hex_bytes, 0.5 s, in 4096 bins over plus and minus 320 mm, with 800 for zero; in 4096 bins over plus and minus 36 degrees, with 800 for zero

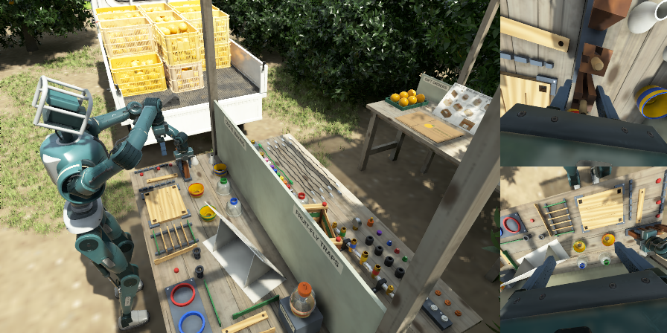R -410 820 1227, 0 100 0, -41 0 91, 110. L -399 1201 1565, 0 100 0, 91 0 41, 44. Base. Camera 1297, 0 61 79, 100 0 0

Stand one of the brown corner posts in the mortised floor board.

800800800800800800000802803804800800800F31800800800
